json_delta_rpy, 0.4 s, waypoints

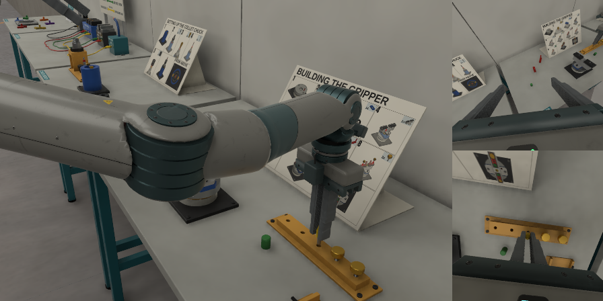R 723 -460 858, 0 0 -100, 0 -100 0, 12. L 481 331 1194, 71 -24 -66, -36 -93 -4, 128. Base. Camera 229 -941 1353, 45 78 -43, 87 -50 0

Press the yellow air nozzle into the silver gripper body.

{"right": {"position": {"x": -45.9, "y": 116.5, "z": 98.1}, "rotation": {"roll": 0.1, "pitch": 0.0, "yaw": 0.0}, "grip": 0.00}, "left": {"position": {"x": -0.3, "y": 0.1, "z": 0.1}, "rotation": {"roll": 0.0, "pitch": -0.1, "yaw": 0.0}}}
